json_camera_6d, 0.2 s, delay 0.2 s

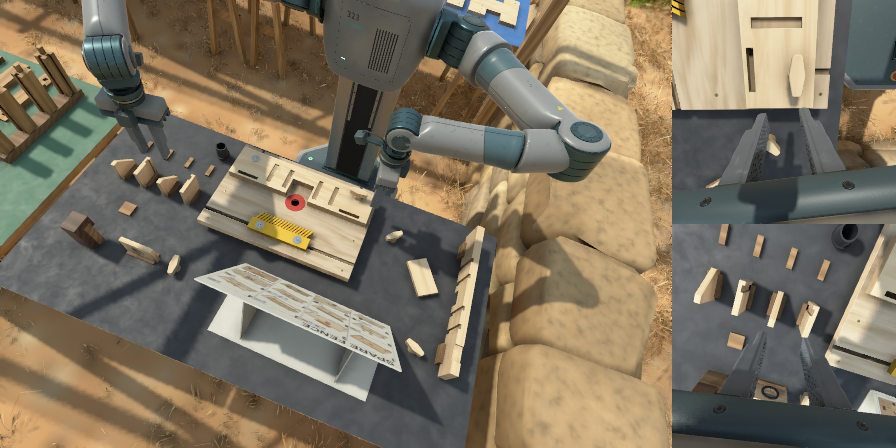R -444 -182 890, -13 47 88, 98 21 3, 42. L 110 -75 988, -13 47 87, 21 -85 49, 38. Base. Camera 1748, 13 -47 -87
{"right": {"position": [-0.444, -0.182, 0.890], "rotation": [0.172, -0.859, 0.482, 0.977, 0.212, 0.028], "gripper": 0.042}, "left": {"position": [0.110, -0.075, 0.988], "rotation": [-0.969, -0.247, -0.009, 0.211, -0.846, 0.489], "gripper": 0.038}, "base": [0.000, 0.000, 0.000]}

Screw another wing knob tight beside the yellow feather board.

{"right": {"position": [-0.443, -0.181, 0.890], "rotation": [0.172, -0.859, 0.482, 0.977, 0.212, 0.029], "gripper": 0.042}, "left": {"position": [0.178, 0.010, 1.018], "rotation": [-0.916, 0.281, -0.285, -0.379, -0.837, 0.394], "gripper": 0.038}, "base": [0.000, 0.000, 0.000]}
